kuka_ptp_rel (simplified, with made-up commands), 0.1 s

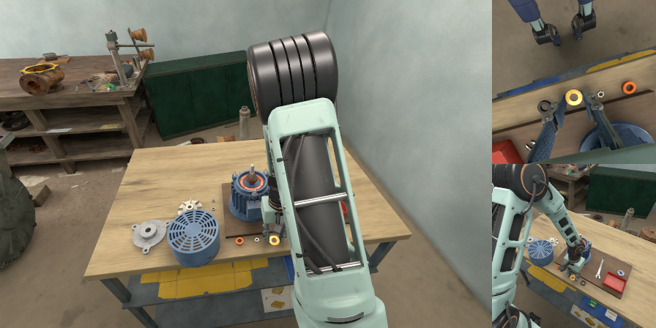R joints -13 36 -18 125 27 23 -26, 415 -19 22, -1 0 -100, 1 100 0, 37. Torso joints 385. Base. Head -7 40. Camera 4 125 710, 76 -9 -65, -11 -99 0

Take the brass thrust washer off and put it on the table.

PTP_REL {A1 0.23, A2 -0.26, A3 0.12, A4 0.21, A5 0.03, A6 -0.15, A7 -0.24}
GRIP(52.7)
